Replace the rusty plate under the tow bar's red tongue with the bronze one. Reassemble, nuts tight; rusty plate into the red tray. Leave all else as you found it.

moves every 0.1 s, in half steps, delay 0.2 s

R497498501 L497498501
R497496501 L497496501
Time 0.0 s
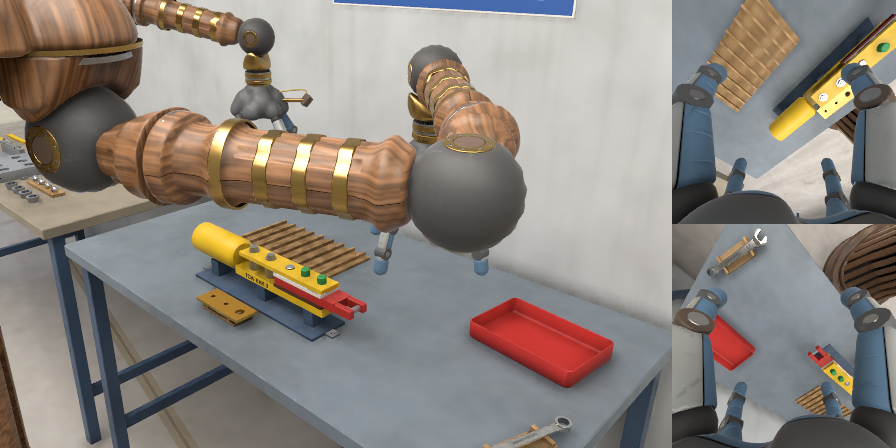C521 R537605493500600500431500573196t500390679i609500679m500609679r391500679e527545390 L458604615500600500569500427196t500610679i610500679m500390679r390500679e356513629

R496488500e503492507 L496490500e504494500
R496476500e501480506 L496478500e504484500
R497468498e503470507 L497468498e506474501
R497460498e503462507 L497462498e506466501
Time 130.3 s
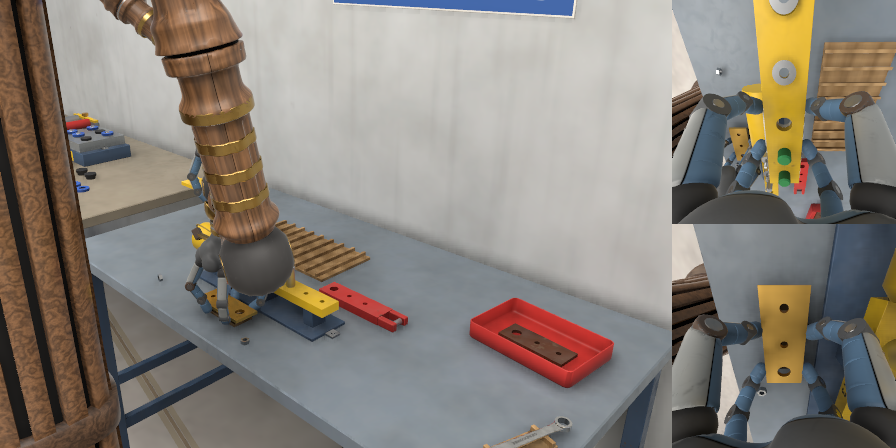C521 R442673562500600500600500499078t500450678i548504677m504547677r453496677e470596461 L433630626500600500502500600080t500550678i550499678m501451678r451502678e354495645

Rm493483495r518507494
Ri482492494
hold
Ri481490494m492483494r518508494
hold
Ri481489494m491483495r518509495
R499496494
Ri481488494r518510494
hold
R500496496i481487493m490483494r518511493
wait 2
R500492496i481486493m488483494r518511494
R500484496
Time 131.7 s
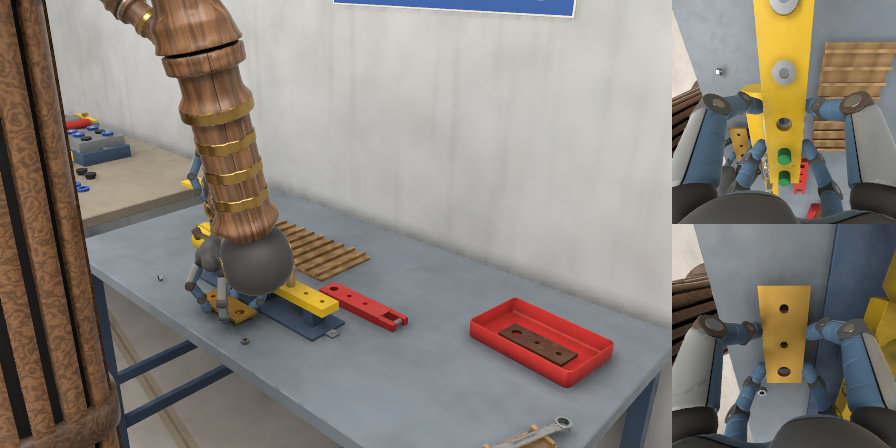C521 R442672562500600500600500499078t500450678i548503678m503548678r453497678e470596461 L433630626500600500502500600080t500550678i550499678m501451678r451502678e354495645

R500468496t500514495i481485493r518512493
R500452493
R499432494m487483494r518513493e508498505
R500422496e512496510
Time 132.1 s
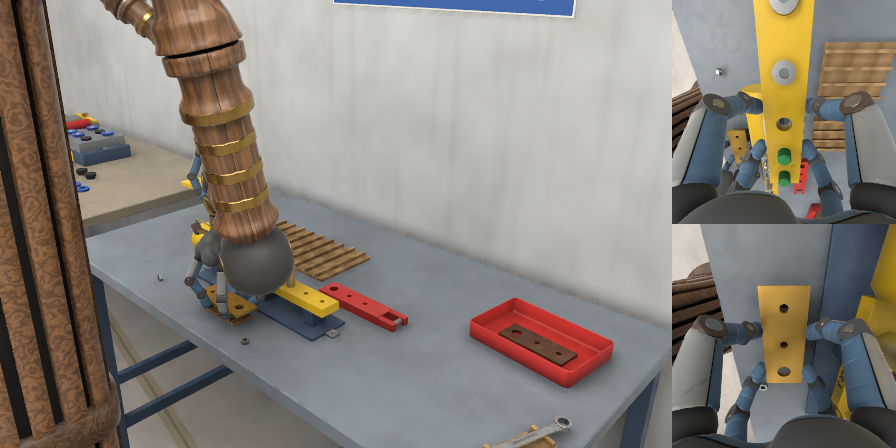C521 R442668562500600500600500499078t500450678i548502678m503548678r453497678e470596461 L433630626500600500502500600080t500550678i550499678m501451678r451502678e354495645

R505422496500492500500
R510426495500480500500m486483494r518514493
R516432494500462500500
R524440492500446500500e572480525
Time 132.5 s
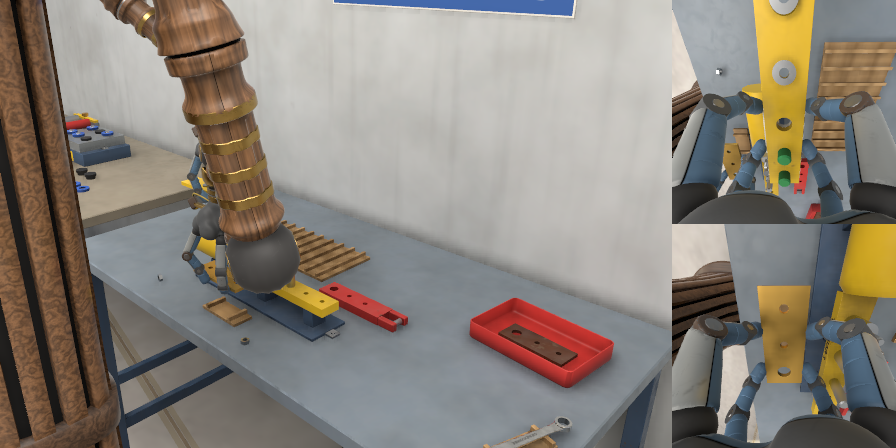C521 R442652562500600500600500503078t500450678i548502678m503548678r453497678e472595462 L433630626500600500502500600080t500550678i550499678m501451678r451502678e354495645

R531456492500434500500m485483494r519514493e586472525
R533472493500430500500e589466524
R532484495499428502500e586462522
R532492495499426502500e581460521
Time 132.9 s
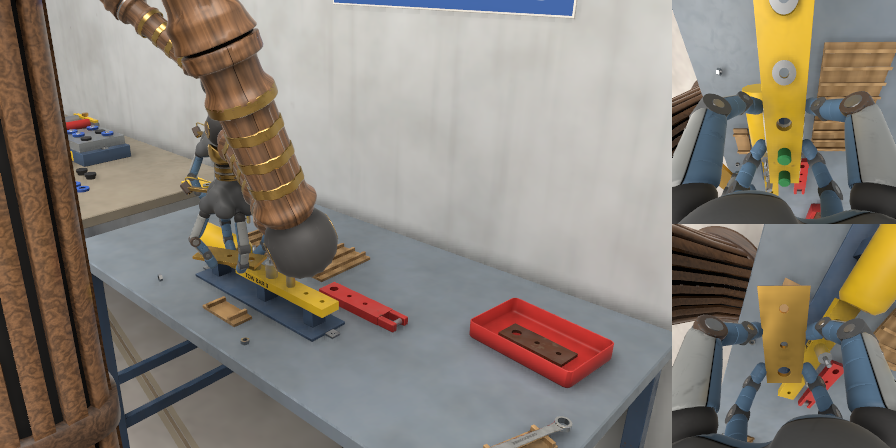C521 R449641561501600500586499551079t500450678i548502678m503548678r452498678e491589467 L433630626500600500502500600080t500550678i550499678m501451678r451502678e354495645

R531496492499426502500e580458520
R531498492499428502500e576454518
R532496495500428500500e574452519
R532496495500428500500e569448518
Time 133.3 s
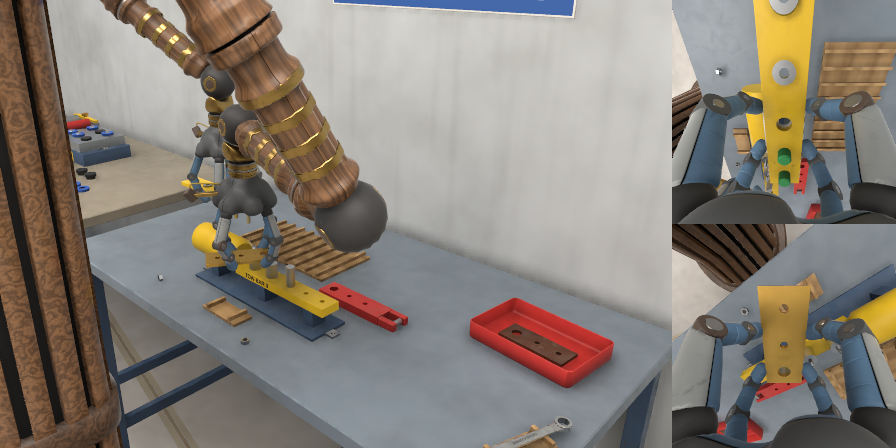C521 R456640560501600500544500590079t500450678i548502678m503548678r452498678e509580471 L433630626500600500502500600080t500550678i550499678m501451678r451502678e354495645

R533496493499428502500e566448519
R533496493499428502500e562444518
R532496495499426502500e558444521
R532494495499426502500e554442520
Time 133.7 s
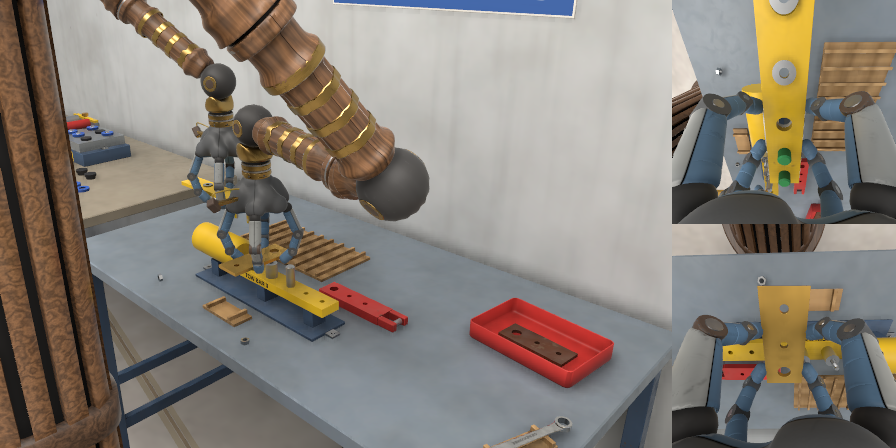C521 R462640560501600500496500600079t500450678i548502678m503548678r452498678e520572474 L433630626500600500502500600080t500550678i550499678m501451678r451502678e354495645

R531494492499428502500e549442520
R530494493500428500500e546440520
R530496493500428500500e541440522
R530496493500428500500e539440520
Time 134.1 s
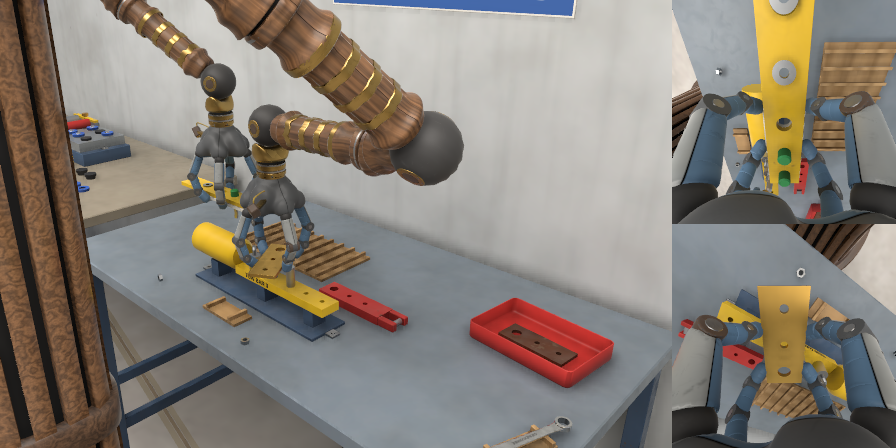C521 R469640559500600500443500582079t500450678i548502678m503548678r452498678e532559477 L433630626500600500502500600080t500550678i550499678m501451678r451502678e354495645

R533500493500428500500
R533504493499428502500
R530506493499434502500
R525506495500444500500
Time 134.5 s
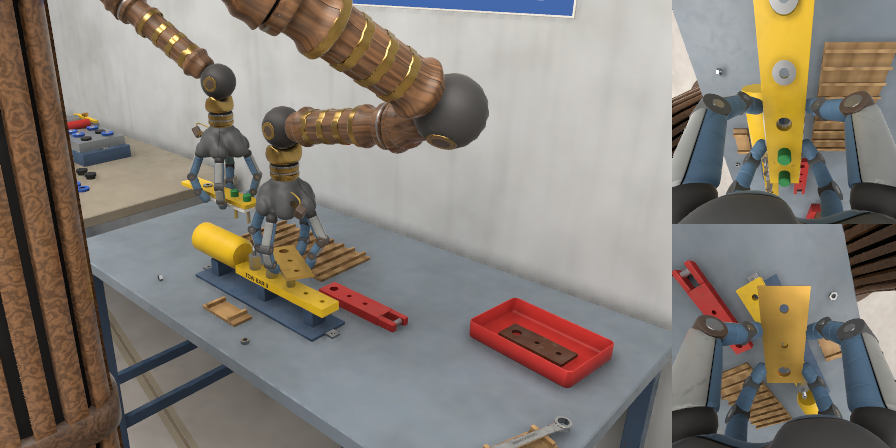C521 R476641558500600501408500538079t500450678i548502678m503548678r452498678e541546481 L433630626500600500502500600080t500550678i550499678m501451678r451502678e354495645

R515504495500462500500
R508502495498480499500
hold
hold
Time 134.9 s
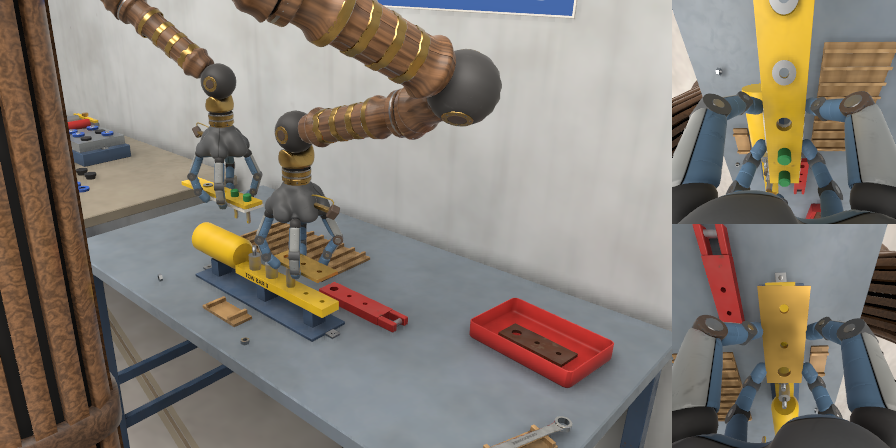C521 R481643558499600500400499502079t500450678i548502678m503548678r452498678e545538483 L433630626500600500502500600080t500550678i550499678m501451678r451502678e354495645

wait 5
R499496497
hold
hold
R500502496
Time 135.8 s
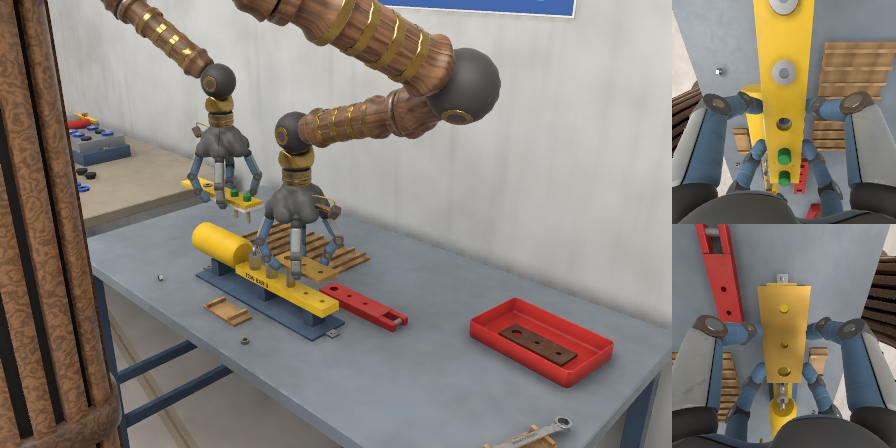C521 R481644558500600500400500501079t500450678i548502678m503548678r452498678e545537484 L433630626500600500502500600080t500550678i550499678m501451678r451502678e354495645

R502506497501500498500
R504510498
R504512498
R502516497
R499520497
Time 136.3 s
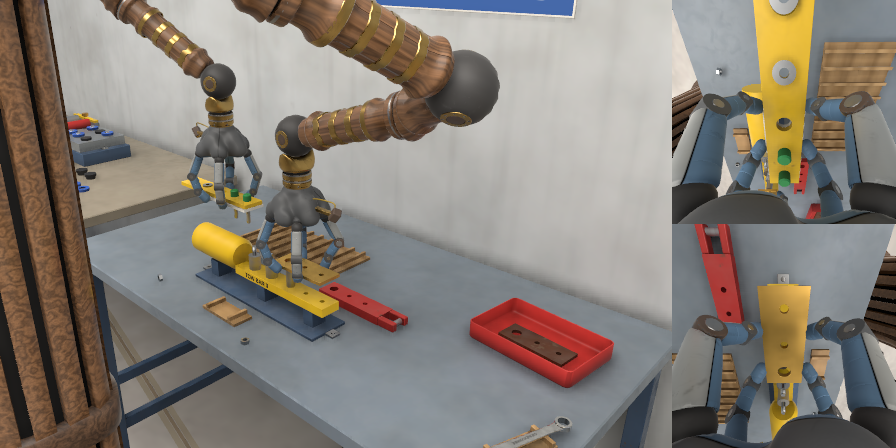C521 R482646558500600500400500501079t500450678i548502678m503548678r452498678e545539484 L433630626500600500502500600080t500550678i550499678m501451678r451502678e354495645

R500530496e491512506
R500536496e488514507
R500536496e487516506
R500532496e488516504
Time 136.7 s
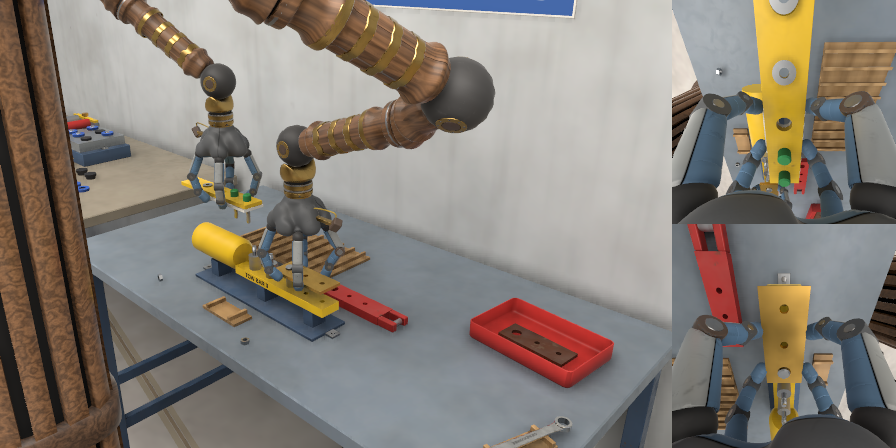C521 R482652558500600500400500501079t500450678i548503678m503548678r452498678e543541484 L433630626500600500502500600080t500550678i550499678m501451678r451502678e354495645

R500520496e492510505
R500508496e495504504
R500502496e498502503
Re500500504
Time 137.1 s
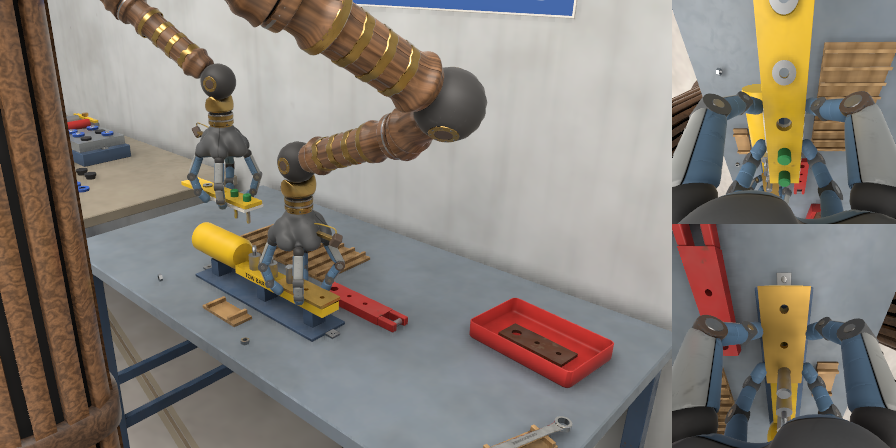C521 R482659558500600500400500501079t500450678i548503678m503548678r452498678e541544484 L433630626500600500502500600080t500550678i550499678m501451678r451502678e354495645

hold
hold
hold
R499496497
hold
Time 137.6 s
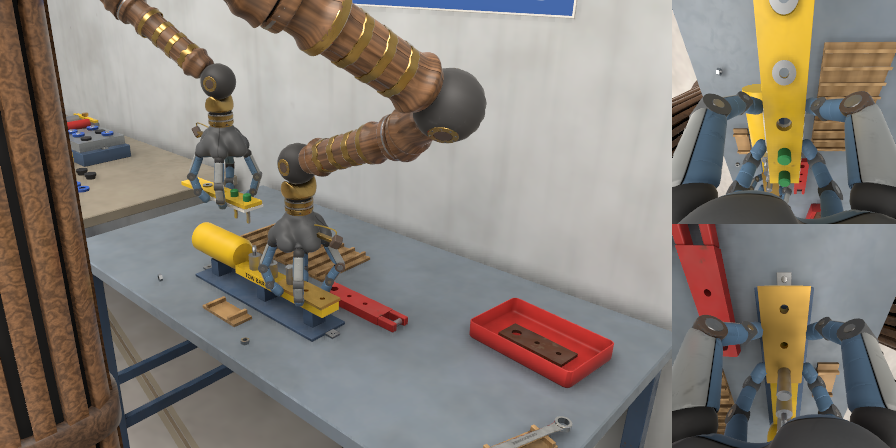C521 R482659558500600500400500501079t500450678i548503678m503548678r452498678e541545484 L433630626500600500502500600080t500550678i550499678m501451678r451502678e354495645

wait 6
R499498497500500500500t501510497i486491496m490487496r514509496
Rt500503499i496497499m497496499r504503499
Rt500499500i501500500m500501500r499500500
Rt500499500i501499500m500501500
Rt500498500i502499500m499502500r498501500
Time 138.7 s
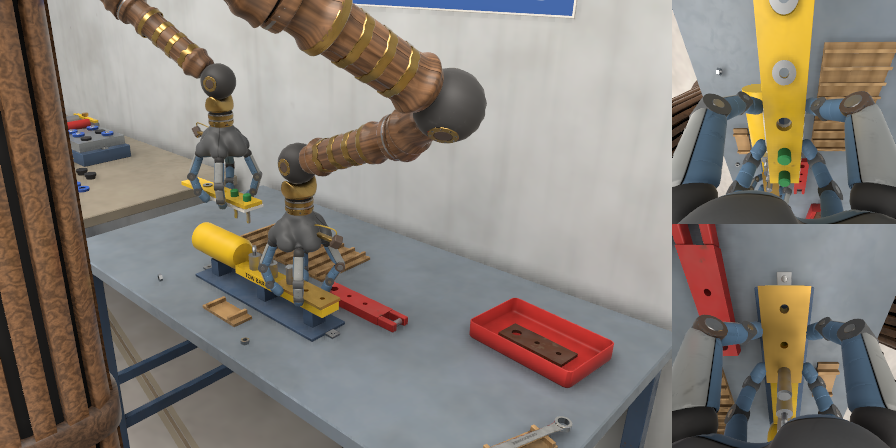C521 R482659558500600500400500501082t500448678i550504678m504549678r451496678e541545484 L433630626500600500502500600080t500550678i550499678m501451678r451502678e354495645

Rt500498500i502499500m499502500r498501500
Rt500493500i508498500m498508500r491502500
Rt500490500i511497500m497512500r488503500
Rt500493501i509497501m497509501r491503501
Rt500498501i504498501
hold
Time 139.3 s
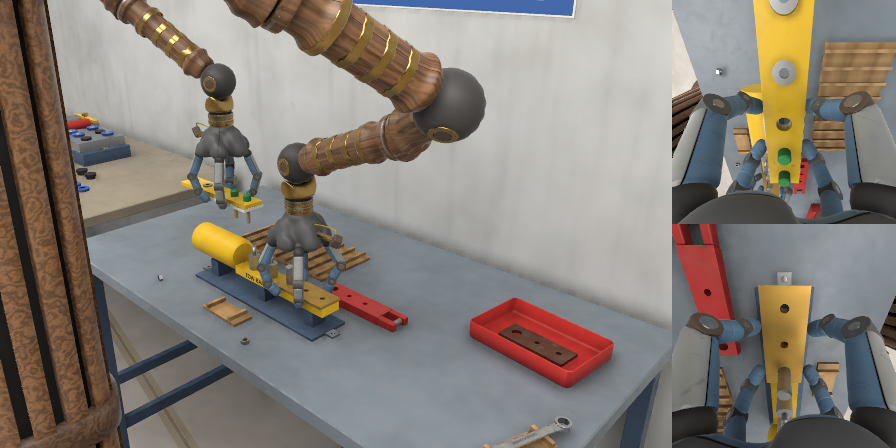C521 R482659558500600500400500501099t500439678i559501678m502558678r442499678e541545485 L433630626500600500502500600080t500550678i550499678m501451678r451502678e354495645

hold
R500498496
R500492496
R499482494
R500462496
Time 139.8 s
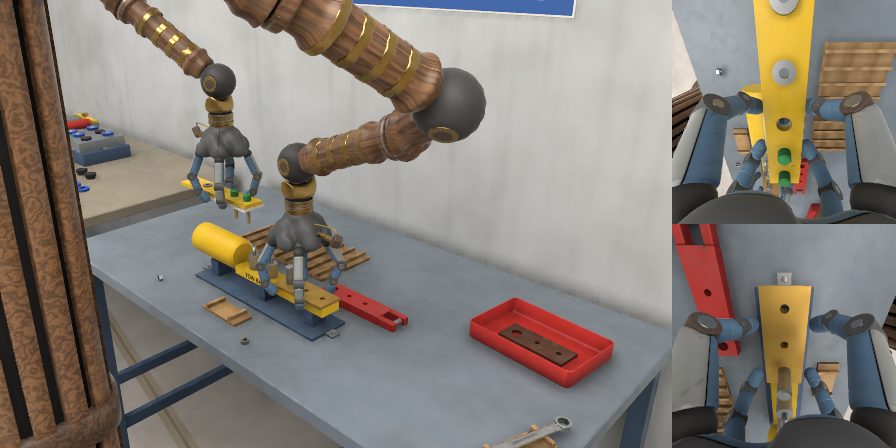C521 R482659558500600500400500501103t500439679i561500679m500561679r439500679e541545484 L433630626500600500502500600080t500550678i550499678m501451678r451502678e354495645

R504444498
R512440500
R525446506500498500500
R552462515
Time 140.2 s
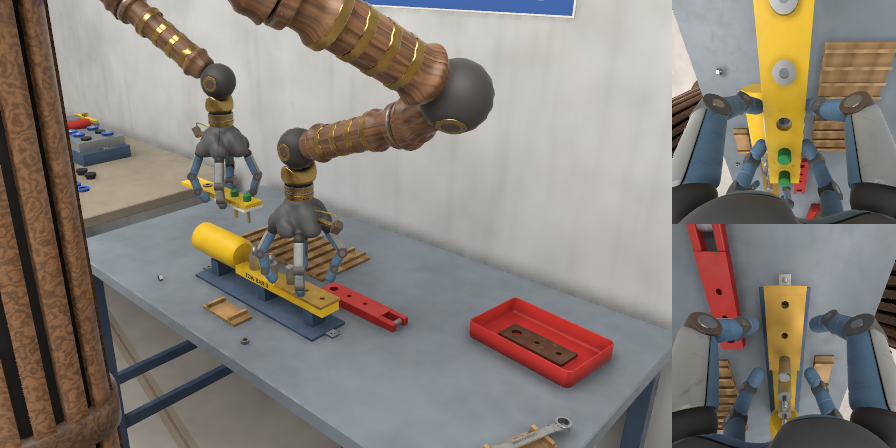C521 R483648559500600500400500501103t500439679i561500679m500561679r439500679e545539483 L433630626500600500502500600080t500550678i550499678m501451678r451502678e354495645

R576480525500496500500
R588500530e514472500
R586516529500496500500
R575538524
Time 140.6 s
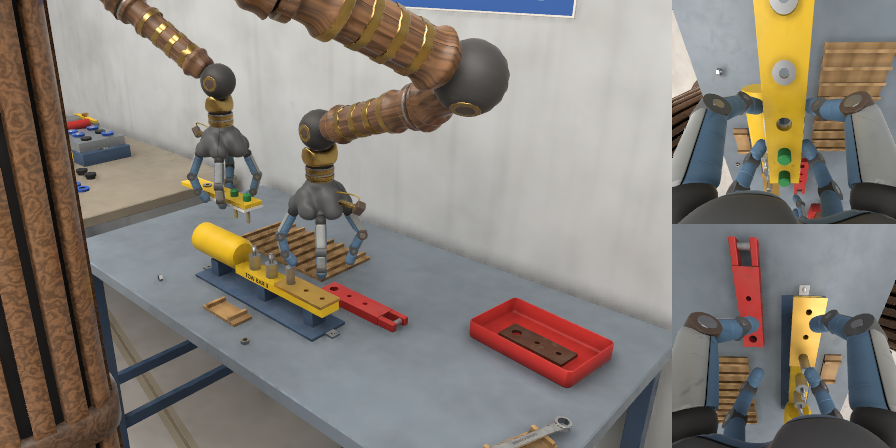C521 R495644563500600500400500499103t500439679i561500679m500561679r439500679e548534482 L433630626500600500502500600080t500550678i550499678m501451678r451502678e354495645

R560556517500498500500
R540558509
R523546505
R507528500
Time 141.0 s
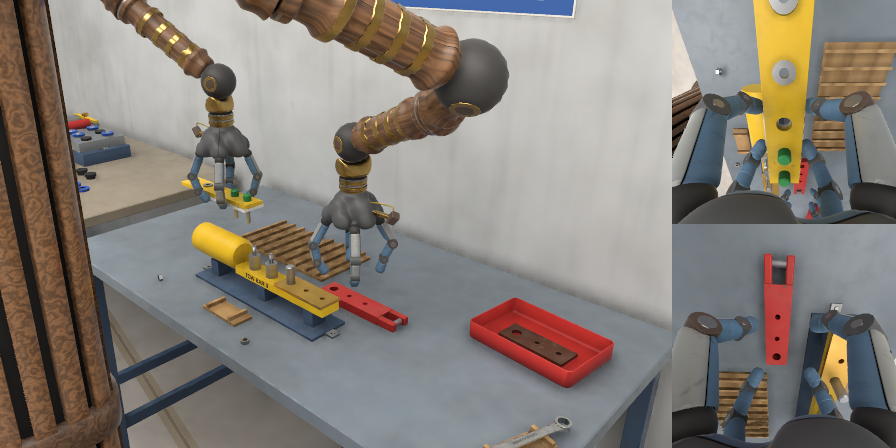C521 R512655569500600499400500497102t500439679i561500679m500561679r439500679e547536483 L433630626500600500502500600080t500550678i550499678m501451678r451502678e353495645

R502512497
hold
hold
hold
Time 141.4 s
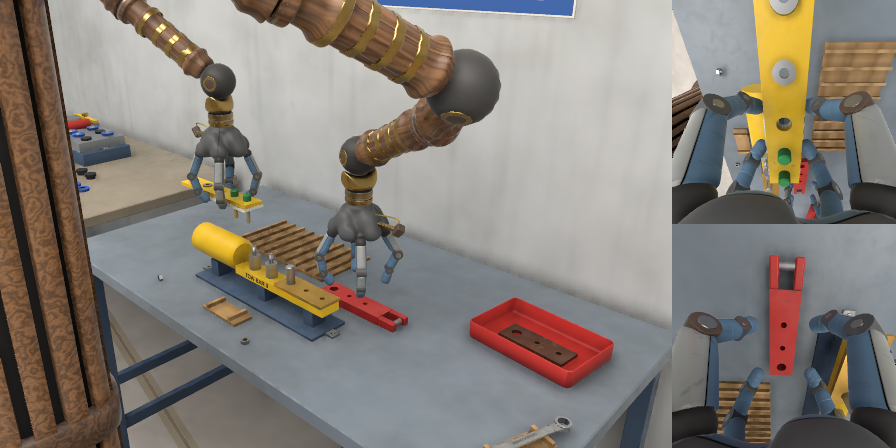C521 R513659569500600499400500497102t500439679i561500679m500561679r439500679e545538484 L433630626500600500502500600080t500550678i550499678m501451678r451502678e353495645

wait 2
R499508497
R499518497
R499532497
R502544497e482520512
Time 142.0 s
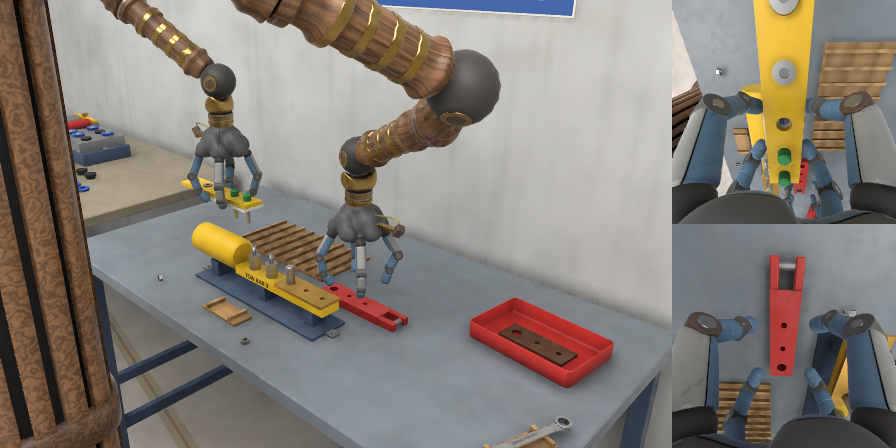C521 R513661569500600500400500497102t500439679i561500679m500561679r439500679e545539484 L433630626500600500502500600080t500550678i550499678m501451678r451502678e353495645

R502548497e480522513
R501546498503498499500e478526512
R501534498
R502520497
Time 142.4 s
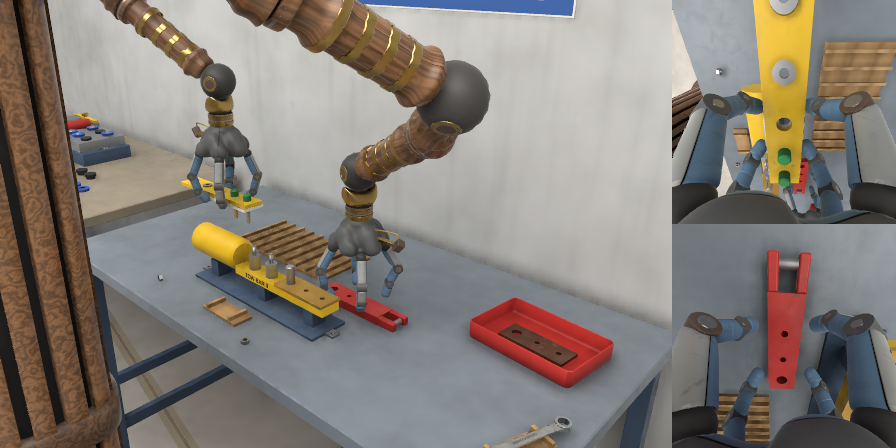C521 R513671570500600500400500497102t500439679i561500679m500561679r439500679e541544486 L433630626500600500502500600080t500550678i550499678m501451678r451502678e353495645

R500508496
R499502497
hold
hold
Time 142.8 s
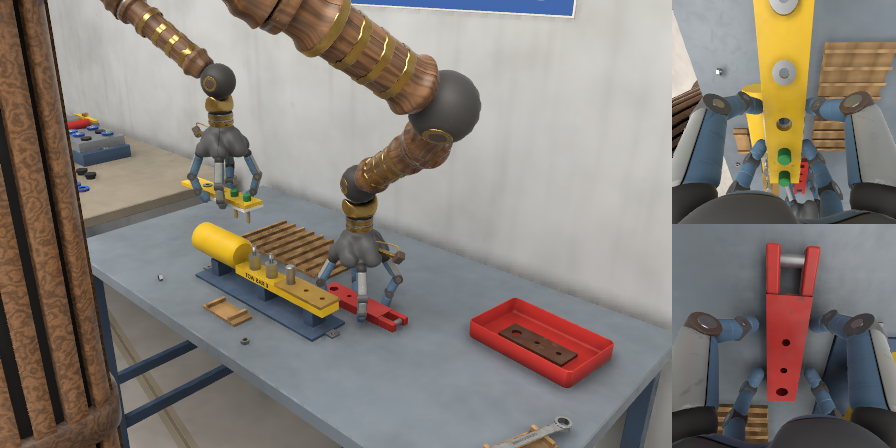C521 R514674570500600500400500496102t500439679i560500679m500561679r439500679e539546486 L433630626500600500502500600080t500550678i550499678m501451678r451502678e353495645

Rt500506500i494500500m500494500r506500500
Rt500512500i489500500m500489500r511500500
Rt500512500i488500500m500488500r512500500
Rt500513500i488500500m500488500r512500500
Rt500513500i501500500m500488500r512500500
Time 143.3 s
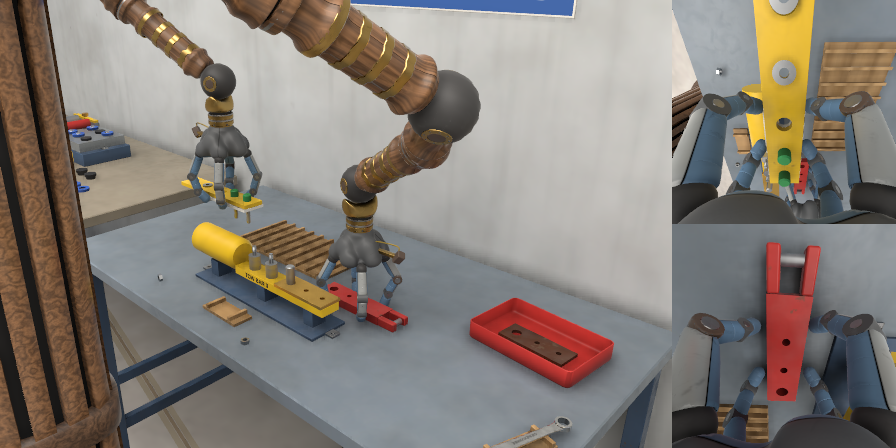C521 R514674570500600500400500496088t500448679i555500679m500555679r446500679e539546486 L433630626500600500502500600080t500550678i550499678m501451678r451502678e354495645

Rt500506500m500488500r499500500
Rt500504498i491500498m499494498r507500498
Rt500513494i474499492m498480492r520501492
Rt500523489i463499486m498469485r534502486
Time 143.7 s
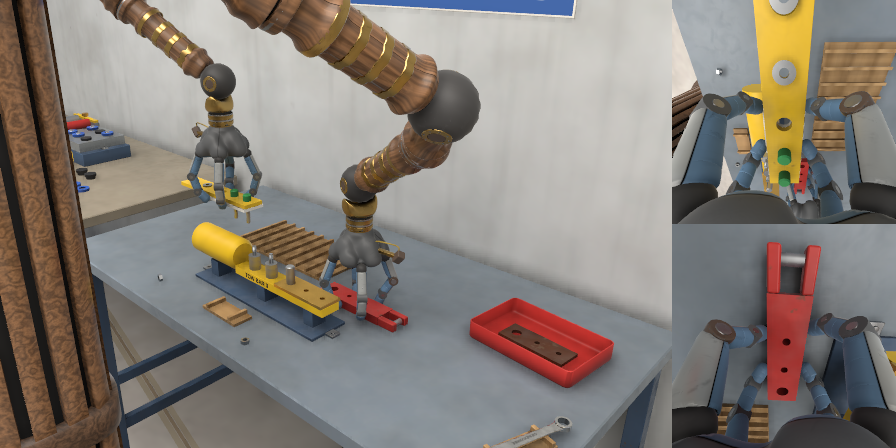C521 R514674570500600500400500496070t500457680i555501679m501547680r452499680e539546486 L433630626500600500502500600080t500550678i550499678m501451678r451502678e354495645

R500502496t500525488i463497485m498465483r535503484
Ri468492487r529506487
Ri471488488m493468486r525510489
Rt500522490i471487488r524511489
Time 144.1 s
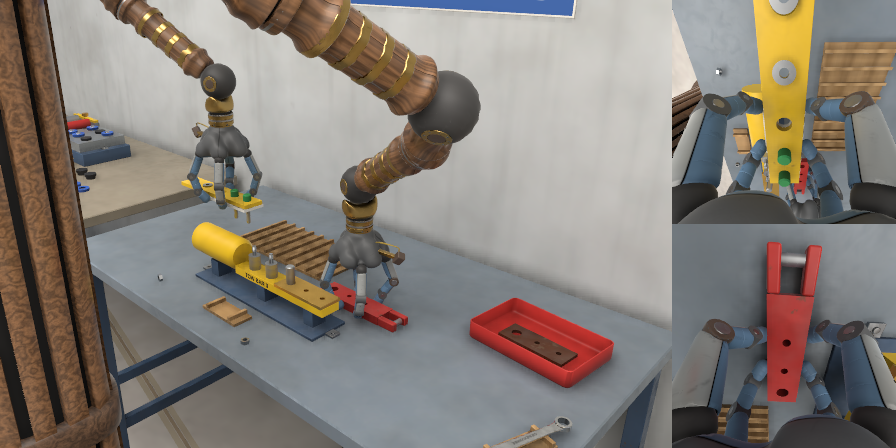C521 R514675570500600500400500496064t500460677i545507677m504543677r461494676e539546486 L433630626500600500502500600080t500550678i550499678m501451678r451502678e354495645

Ri471486488m491469486r524512489
Ri471485488r525513489
Ri471484488r525514489
Ri471482488m490469486r525515489
Rr525516489
Ri471480487m489469486r525517488
hold
Ri471479487m488469486r525519488
Ri471478487r525520488
Ri471477487
Ri471476486m487469485r525521487
hold
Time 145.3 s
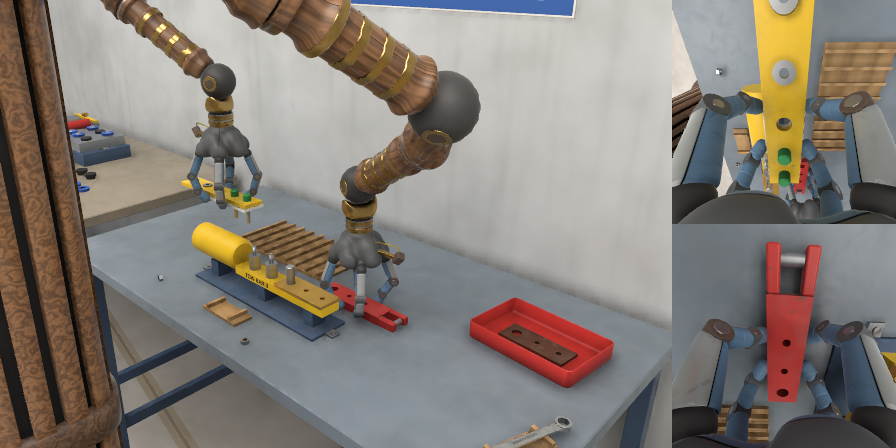C521 R514675570500600500400500496063t500460677i545506677m505542677r461495676e539546486 L433630626500600500502500600080t500550678i550499678m501451678r451502678e353495645

Rm485469485r525522487
R500498496
R500496496
R500492496
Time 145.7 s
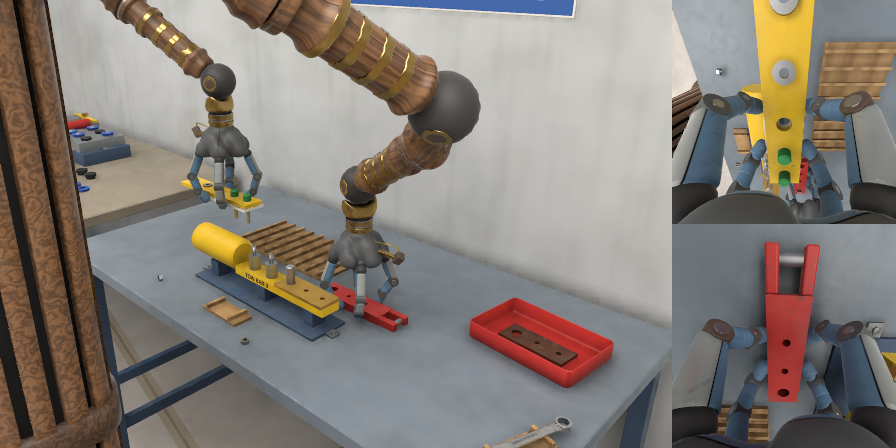C521 R514675570500600500400500496063t500460677i545506677m505542677r461495676e539546486 L433630626500600500502500600080t500550678i550499678m501451678r451502678e353495645

R498486496t501523490m483468485r525523487
R498480496
R498470496
R499462494t501523489i470476486m482468484
R494458494
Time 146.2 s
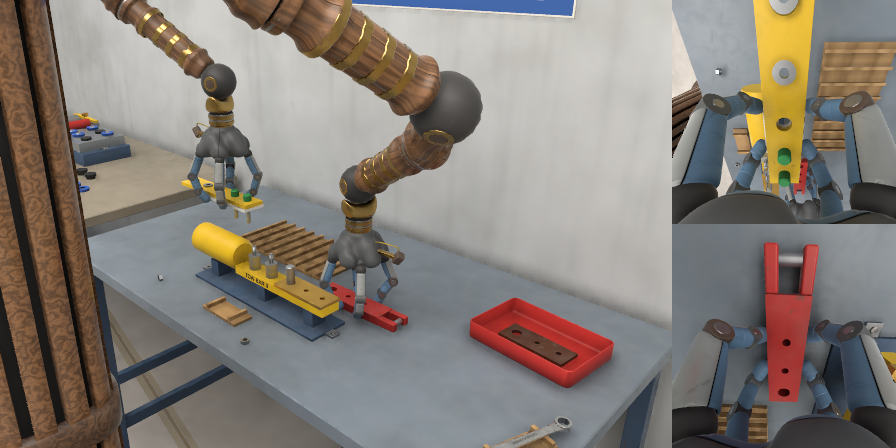C521 R513674569500600500400500496064t500459678i545505677m505543677r461496676e540546486 L434630626500600500502500600080t500550678i550499678m501451678r451502678e353495645

R494448494t501523489m481468484
R494446494
R496452495t501523489m480468484e511478505
R491458492t501524489m479468484e510480506
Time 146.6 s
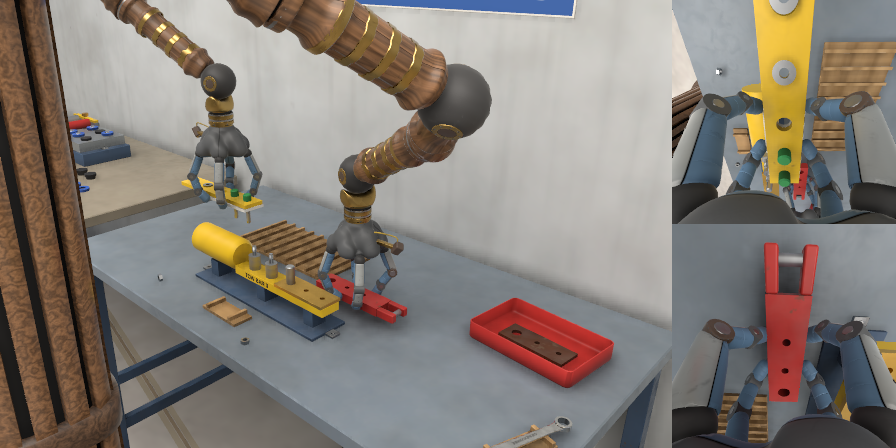C521 R512665569500600501400500496064t500459678i545505677m505542677r461496676e544541483 L433630626500600500502500600080t500550678i550499678m501451678r451502678e353495645

R492456490t501523489e509482504
R490456486t501524489m478468483e510482499
R485454486t501524489e510482499
R483454482t501524489e510482499
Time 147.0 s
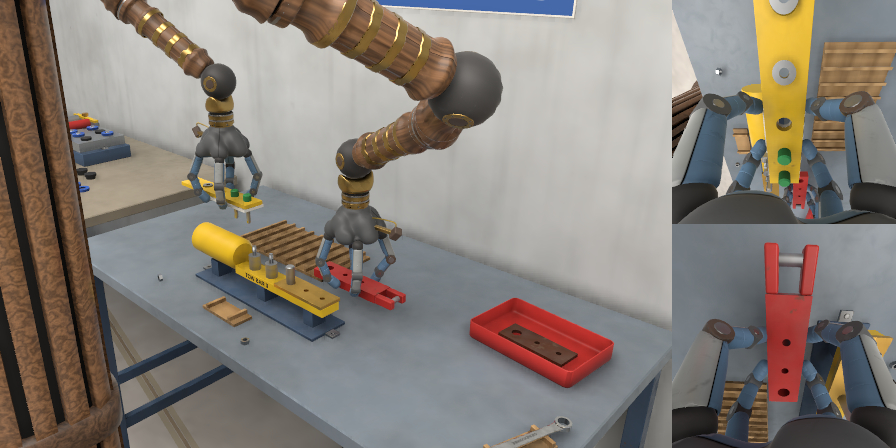C521 R511658568500600501400500496064t500459678i545505677m505543677r461496676e547537481 L433630626500600500502500600080t500550678i550499678m501451678r451502678e353495645

R483454482t502524489m477468483e510482499
R481456481t502524489i471476486r526522487e509484501
R479456481t502524489e509484501
R479458481t502524489e507484500
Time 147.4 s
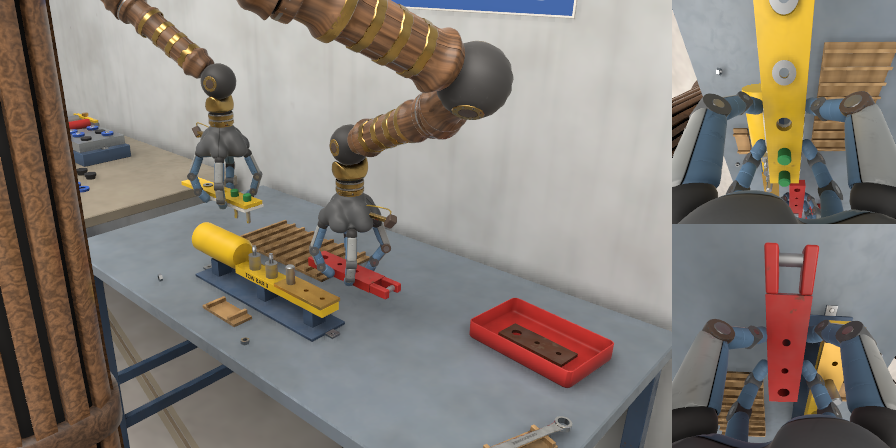C521 R507650565500600501400500496064t500459678i545506677m505543677r460496677e549533479 L433630626500600500502500600080t500550678i550499678m501451678r451502678e353495645

R478460479t502524489e506484502
R476466475t502524489e504490500
R471472474t502524489e503494499
R470478473t502524489e500498500
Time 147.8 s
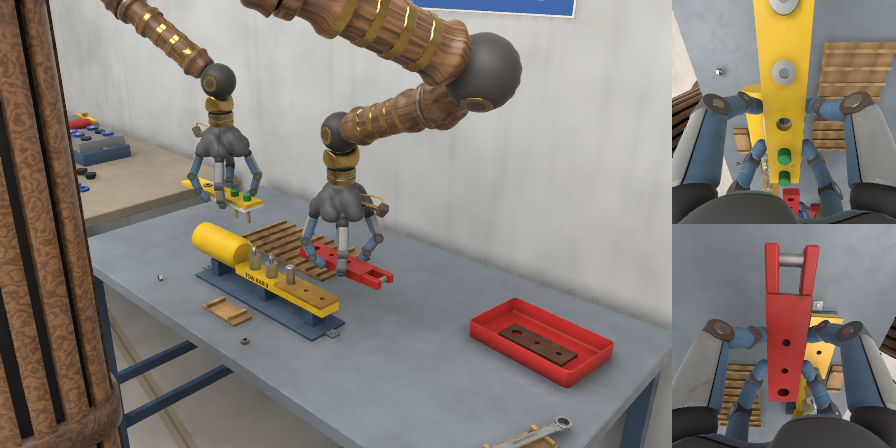C521 R503644562500600501400501496064t500459678i545506677m505543677r460496677e551531478 L433630626500600500502500600080t500550678i550499678m501451678r451502678e353495645

R467484469t502524489e499500502
R467490469t502524489e498504499
R468492472t502524489i470476485e496506502
R471494474t502524489r525522487e495506504
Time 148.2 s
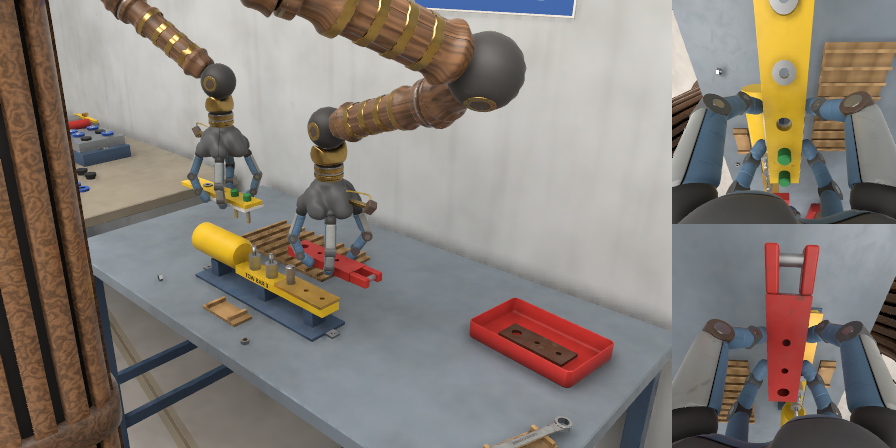C521 R496641555500600501400500496064t500459678i545506677m505543677r460496677e551532475 L433630626500600500502500600080t500550678i550499678m501451678r451502678e353495645

R476494478t502524489e495506504
R483492482t502524489e497502505
R490490489t502524489e498500506
R495490492t502524489e498498506
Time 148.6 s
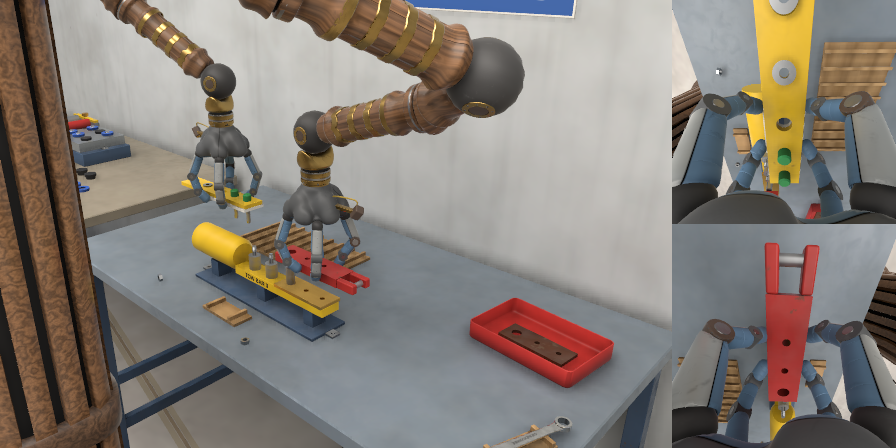C521 R490642551500600501400500496064t500459678i545506677m505543677r460496677e551533475 L433630626500600500502500600080t500550678i550499678m501451678r451502678e353495645

Rt502524488e498498506
Rt502524488
Rt502524488
Rt502524489
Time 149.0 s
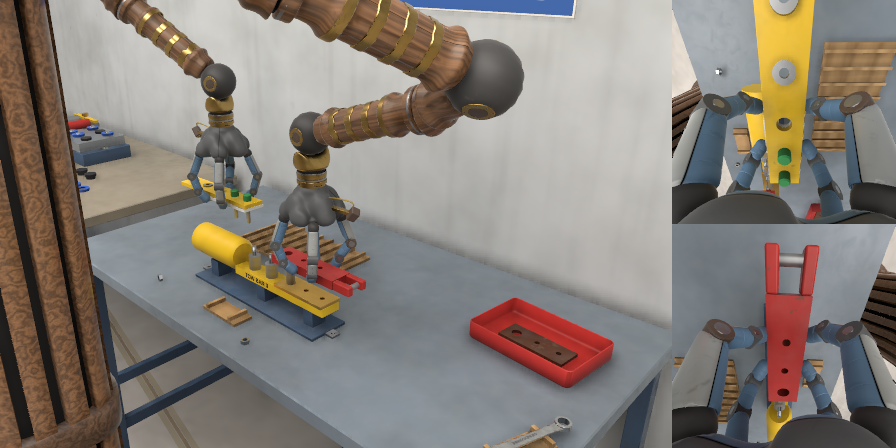C521 R489642550500600501400500496064t500459678i545506677m505543677r460496677e551533475 L433630626500600500502500600080t500550678i550499678m501451678r451502678e353495645

Rt502524489
Rt502524488
Rt502524488
Rt502524488
R500490496t502524488
R502492497t502524488
R502496497499500502500t502524488
R504500498t502524488
R504504498t502524488
R502508497t502524489
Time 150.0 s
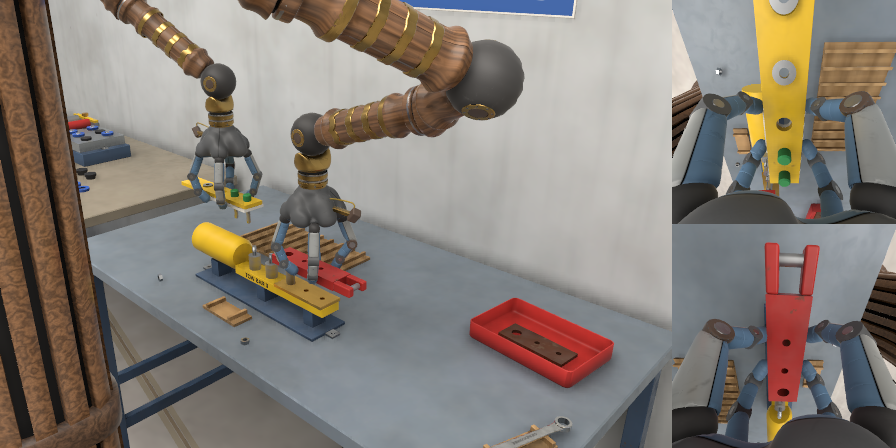C521 R489643550499600500400499496064t500459678i545506677m505543677r460496677e551534474 L433630626500600500502500600080t500550678i550499678m501451678r451502678e353495645

R500510496t502524489
R500512496t502524488
R499514494t502524488
R499514494t502524488
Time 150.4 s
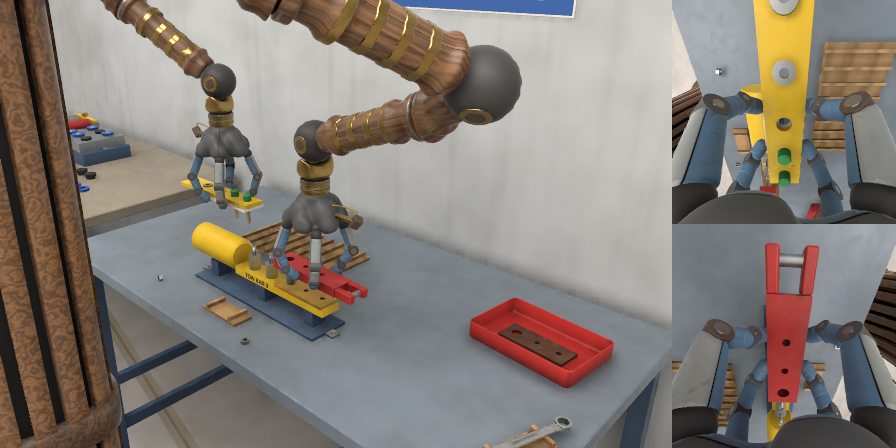C521 R490647551499600501400499496064t500459678i545506677m504543677r460496677e549536474 L433630626500600500502500600080t500550678i550499678m501451678r451502678e353495645

R500514496t502524488
R502514494t502524488
R502510494t502524488
R500508496t502524489
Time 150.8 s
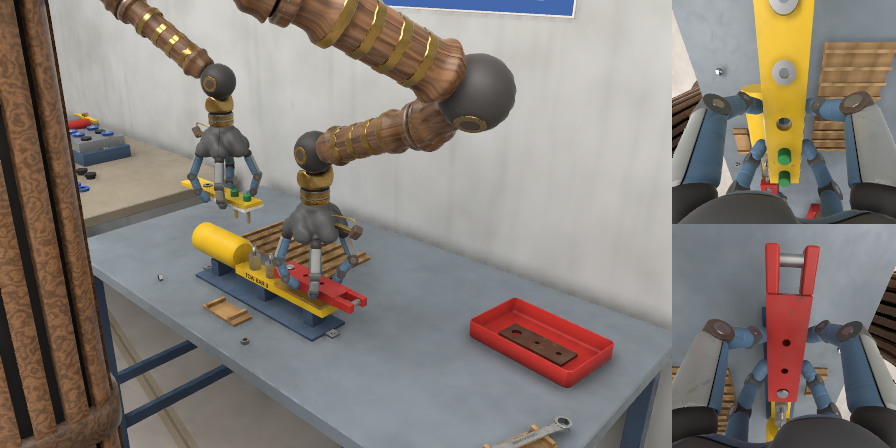C521 R490653551499600501400499496064t500459678i545506677m504543677r460496677e548539474 L433630626500600500502500600080t500550678i550499678m501451678r451502678e353495645

R500504496t502524489
R502498494t502524488
R502498494t502524489
Rt502524489
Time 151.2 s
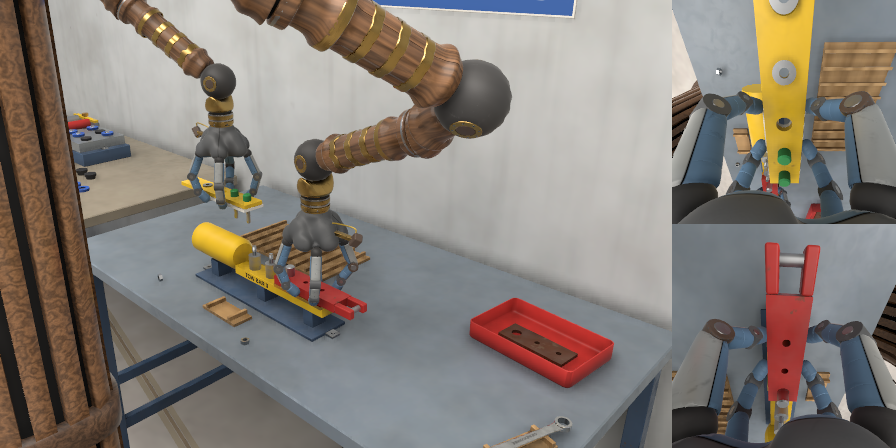C521 R490655551499600500400499496064t500460678i545506677m504543677r460496677e547540475 L433630626500600500502500600080t500550678i550499678m501451678r451502678e353495645

Rt502524489
Rt502524489
Rt502524489
Rt502524489
Rt502524489
Rt502524489
Rt502524489
R500508496t502517492i482482493m483474489r514517494
Rt502499502i503481503m488488498r492518504
Rt501468508i552489505m494527507r440511505
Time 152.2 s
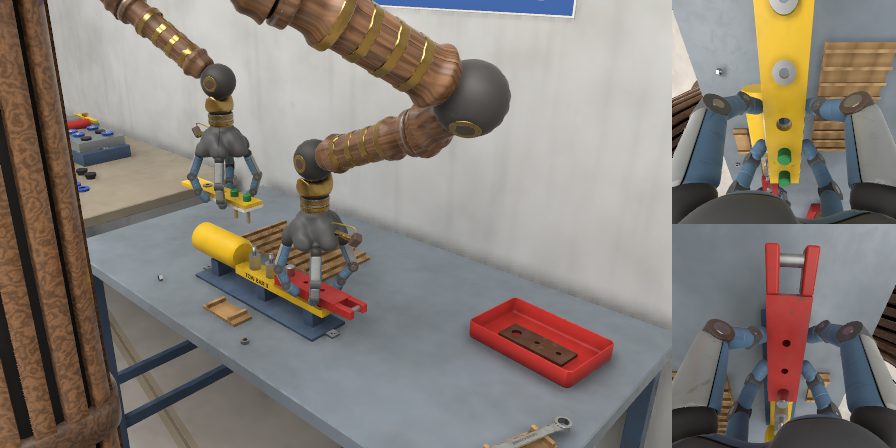C521 R490656551500600500400500496064t500460678i545506677m504543677r460495677e547540475 L433630626500600500502500600080t500550678i550499678m501451678r451502678e354495645

R502508494t500448506i581496494m496550505r408504490
Rt500449501i594499480m498561500r414499481
Rt500465495m501543495r447495476
Rt500479495m500524495
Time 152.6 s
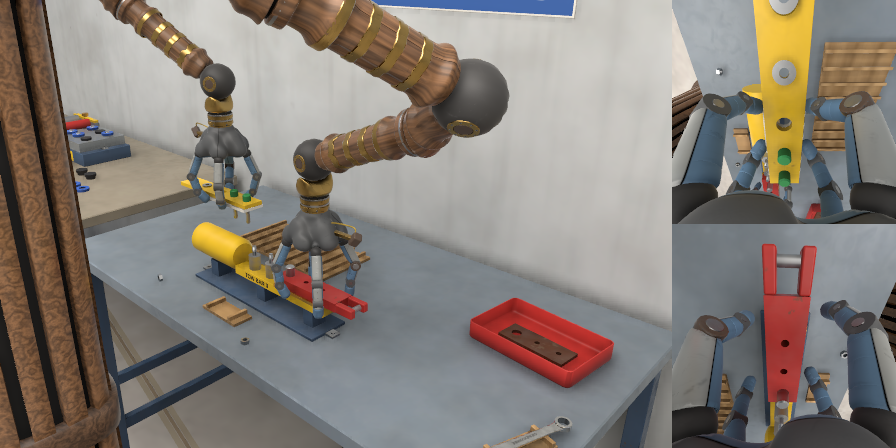C521 R490656551499600500400499496137t500420686i602499682m500576685r392503680e547540475 L433630626500600500502500600080t500550678i550499678m501451678r451502678e354495645

Rt500489497i510500492m500510497r489500491
Rt500493498
R498494496t500509499m500497499
R499486497t500514499i501500499m500491500r497500497
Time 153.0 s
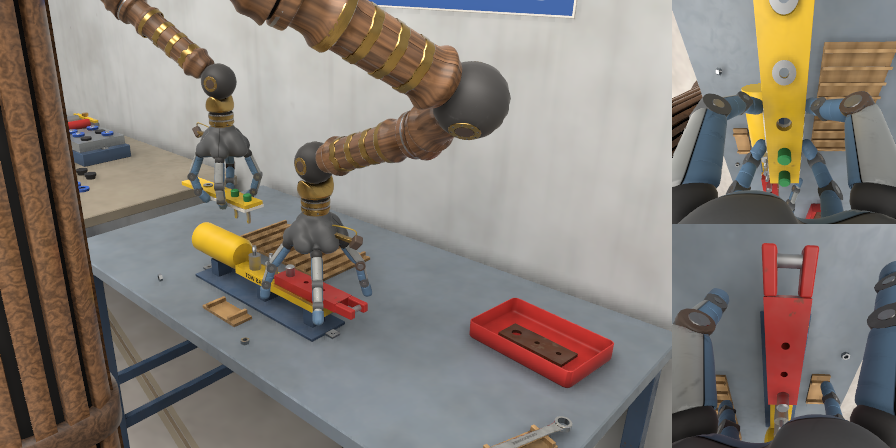C521 R490657550499600500400499496196t500392680i644500659m500609679r357500660e547541475 L433630626500600500502500600080t500550678i550499678m501451678r451502678e354495645

R502474497m500488500
R500456496t500507499m500489500
R502442494t500504500m500489500e518466502
R513438484500502500500t500504500m500489500 L502490494
